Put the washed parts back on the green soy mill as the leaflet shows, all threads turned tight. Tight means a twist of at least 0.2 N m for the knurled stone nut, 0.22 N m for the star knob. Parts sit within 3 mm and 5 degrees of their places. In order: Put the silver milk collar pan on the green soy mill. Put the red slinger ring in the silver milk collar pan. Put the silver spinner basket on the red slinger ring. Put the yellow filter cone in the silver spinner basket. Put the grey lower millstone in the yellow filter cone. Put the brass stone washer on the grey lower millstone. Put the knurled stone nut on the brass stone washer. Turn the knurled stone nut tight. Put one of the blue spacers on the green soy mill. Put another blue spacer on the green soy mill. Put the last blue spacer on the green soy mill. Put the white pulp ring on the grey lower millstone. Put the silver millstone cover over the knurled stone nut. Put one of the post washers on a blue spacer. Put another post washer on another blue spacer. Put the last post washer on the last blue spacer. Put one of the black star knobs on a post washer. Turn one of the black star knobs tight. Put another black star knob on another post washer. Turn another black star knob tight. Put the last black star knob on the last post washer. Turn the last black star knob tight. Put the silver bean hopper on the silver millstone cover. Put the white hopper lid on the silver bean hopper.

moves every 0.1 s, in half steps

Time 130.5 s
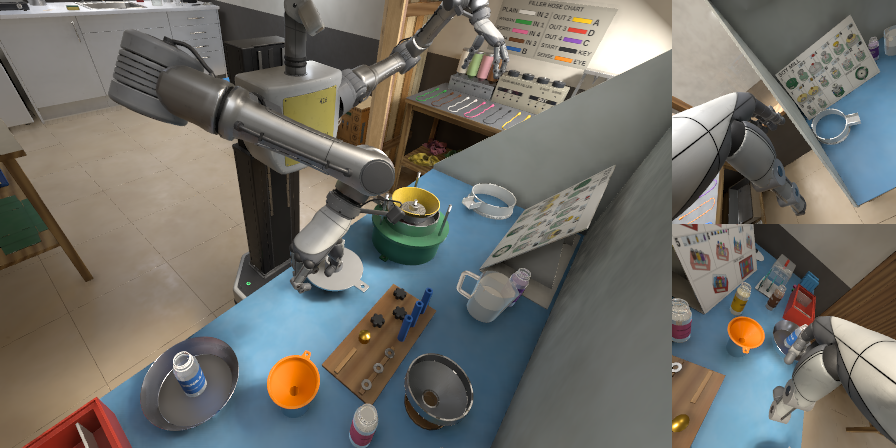C540 R500621344500600502429501430022t515524622i517577624m507547580r489544571e438539366 L630568545500600500427500568104t509510633i525388635m507387635r489387631e577577615

R462502438498460500500
R474502457496472500500
R484500476496484500500
R490500485498490500500
R489500487500492500500
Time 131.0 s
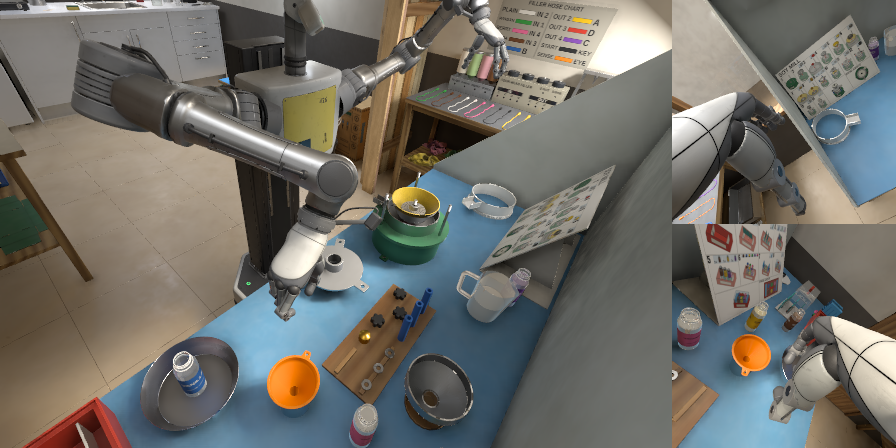C540 R494622333500600500447500415022t515524622i517577624m507547580r489544571e426542366 L630568544500600500427500568104t509510633i525388635m507387635r489387631e577577615

R493500491500494500500
hold
hold
hold
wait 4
B499500500
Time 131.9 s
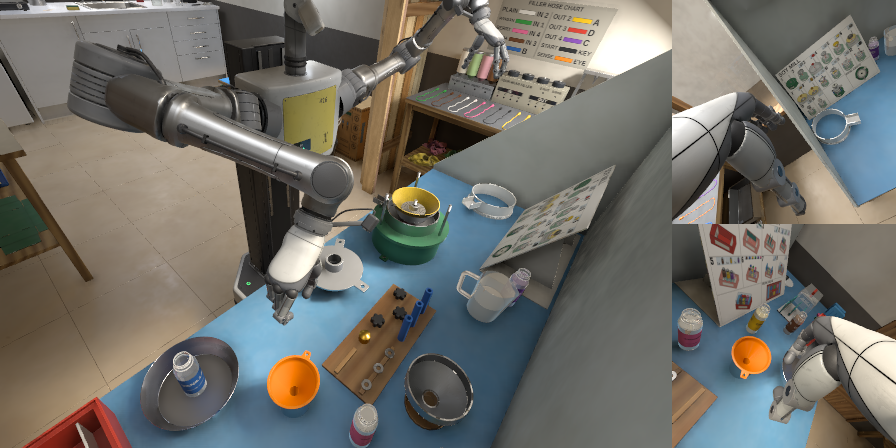C540 R493622332499600500449500414022t515524622i517577624m507547580r489544571e425543366 L630568544500600500427500568104t509510633i525388635m507387635r489387631e577577615

B494500500
R498498502 B487500500
B481500500
B474500500
B468500500
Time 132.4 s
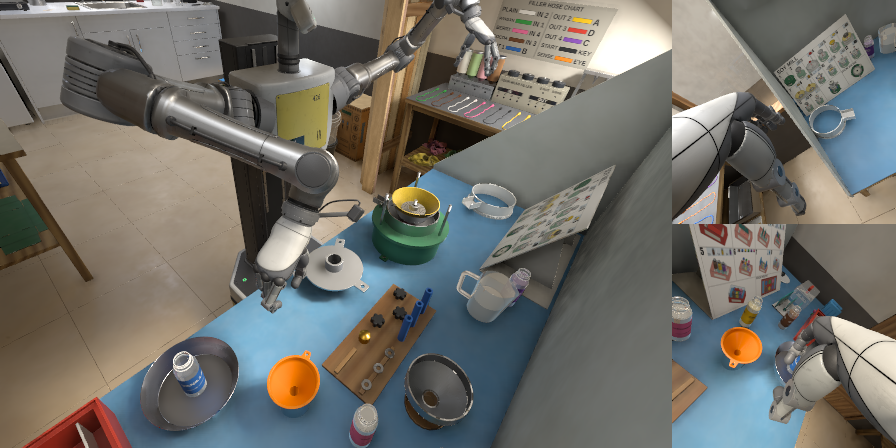C540 R486622339499600501449500414022t515524622i517577624m507547580r489544571e419542371 L623568551500600500427500568104t509510633i525388635m507387635r489387631e571578621

B462500500
B457500500
B452500500
B447500500
B443500500
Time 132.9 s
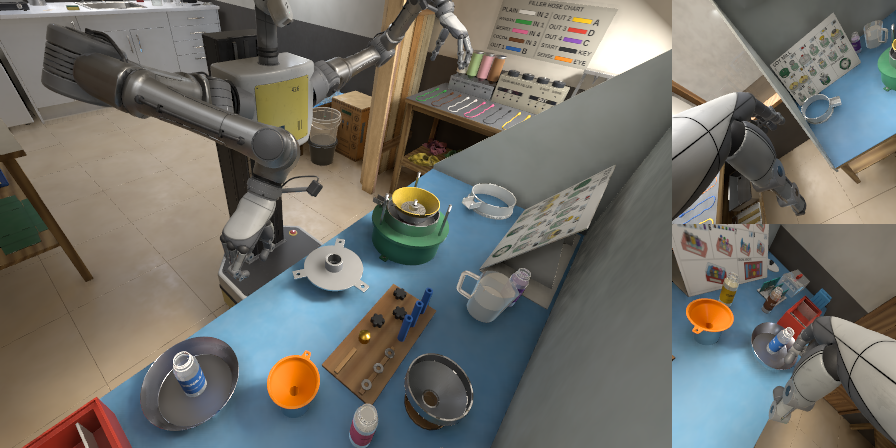C540 R467622356499600501449500414022t515524622i517577624m507547580r489544571e401543388 L604568568500600500427500568104t509510633i525388635m507387635r489387631e553577637

B439500500
B436500500
B432500500
B430500500
B429500500
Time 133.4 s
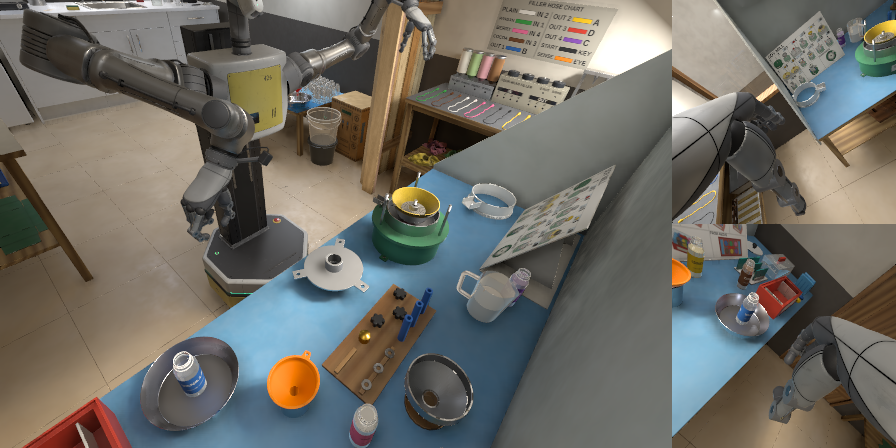C540 R440622381499600500449500414022t515524622i517577624m507547580r489544571e375543412 L577568593500600500427500568104t509510633i525388635m507387635r489387631e527577662

B429500500
B428500500
B427500500
B428500500
B430500500
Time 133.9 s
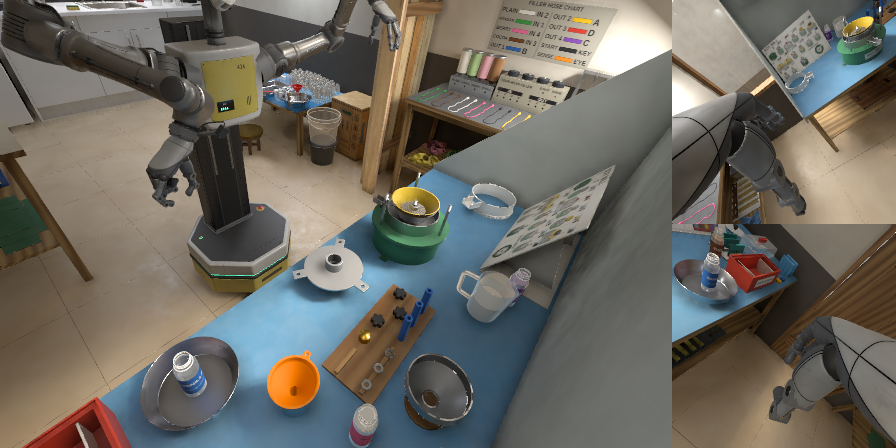C540 R411622408499600500449500414022t515524622i517577624m507547580r489544571e346543439 L548568620500600500427500568104t509510633i525388635m507387635r489387631e498577688

B432500500
B435500500
B438500500
B441500500
B446500500
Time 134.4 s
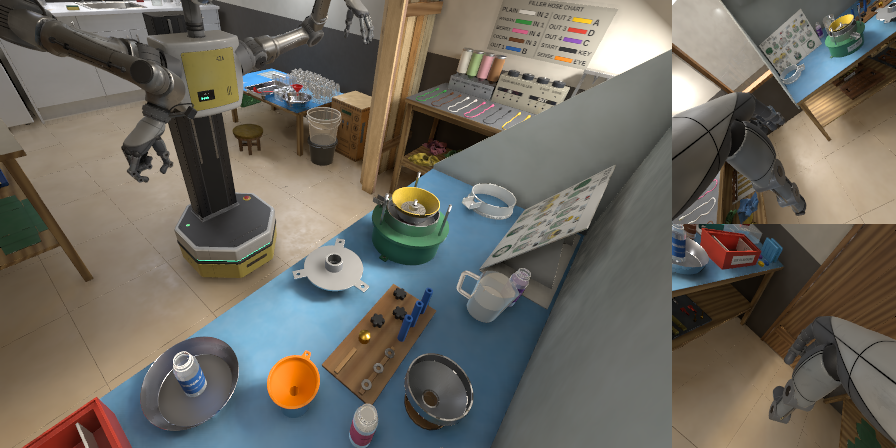C540 R386622431499600500449500414022t515524622i517577624m507547580r489544571e320543463 L523568643500600500427500568104t509510633i525388635m507387635r489387631e472577712

B451500500
B456500500
B461500500
B466500500
B472500500
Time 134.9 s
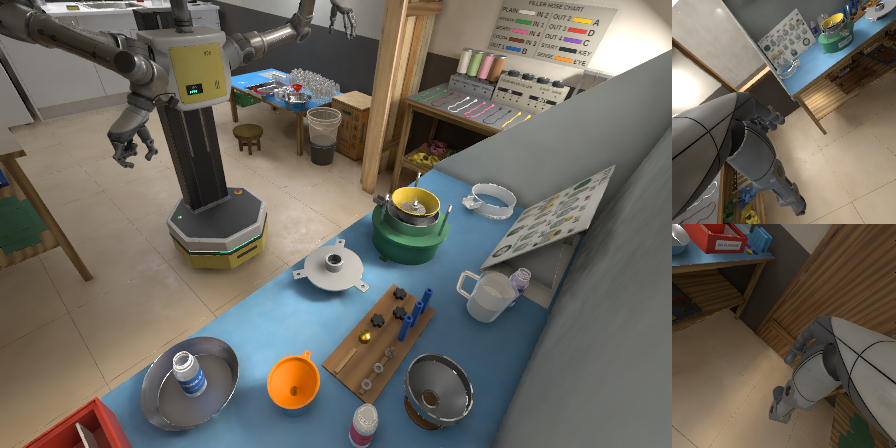C540 R370622446499600500449500414022t515524622i517577624m507547580r489544571e303543478 L507568658500600500427500568104t509510633i525388635m507387635r489387631e455577728

B479500500
B486500500
B492500500
hold
hold
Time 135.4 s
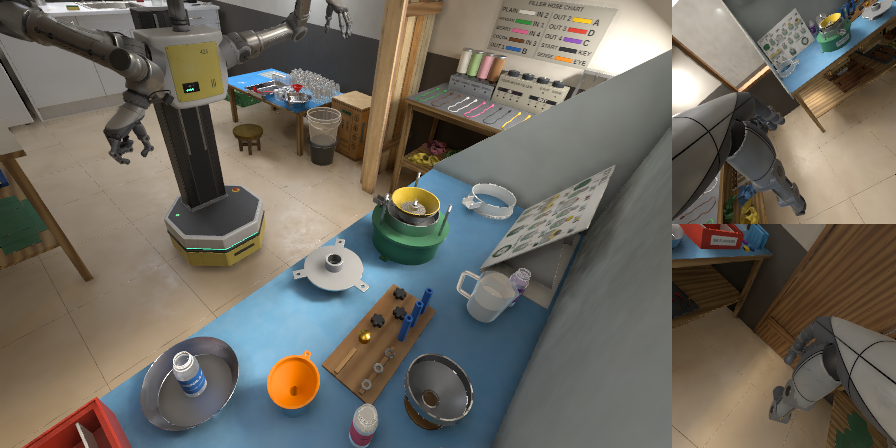C540 R366622450499600500449500414022t515524622i517577624m507547580r489544571e298543483 L503568662500600500427500568104t509510633i525388635m507387635r489387631e450577733

hold
hold
hold
R508506505498494502500
R519516508496486504500
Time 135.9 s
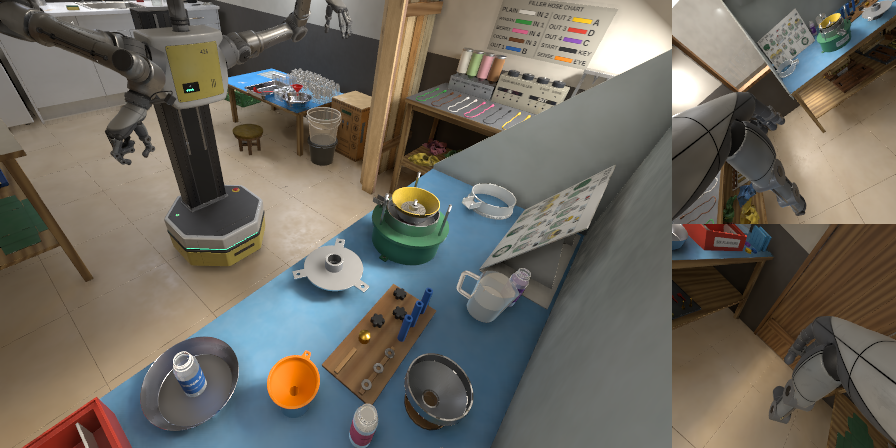C540 R367623450498600499452499412022t515524622i517577624m507547580r489544571e299543483 L503568662500600500427500568104t509510633i525388635m507387635r489387631e450577733

R531524513492480503500
R537530516490474503500
R540534518488470503500
R544536519488468503500
R546538519488468503500
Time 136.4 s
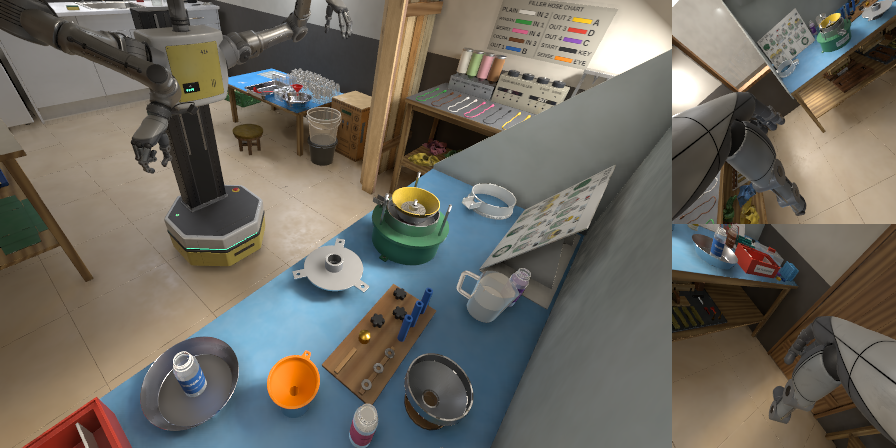C540 R379632454496599488477488403022t515524622i517577624m507547580r489544571e309544481 L503568662500600500427500568104t509510633i525388635m507387635r489387631e450577733

R544536519486468502500
R544536519486468500500
R544538519486468499500
R542538519486468499500e549512497
R542538519486468499500e547514497
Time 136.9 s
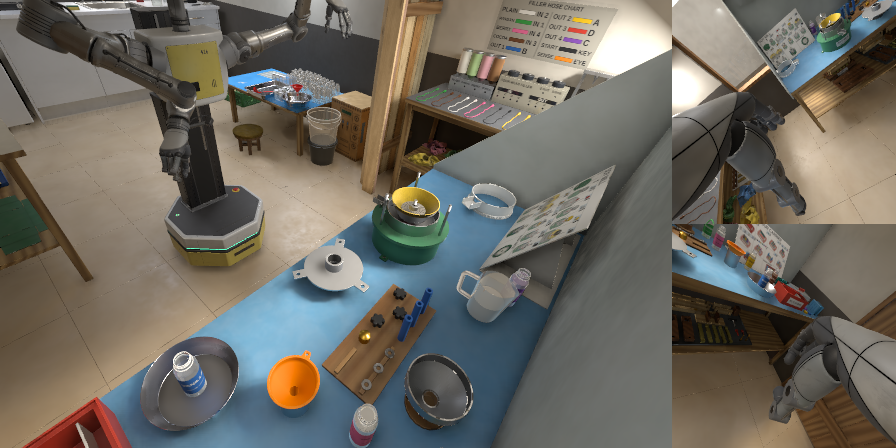C540 R392642458501597475507475404022t515524622i517577624m507547580r489544571e322547480 L503568662500600500427500568104t509510633i525388635m507387635r489387631e450577733

R544536519486468497500e545518497
R544538519488468497500
R542538519488468497500
R540538516487468495500
R540538516487468493500
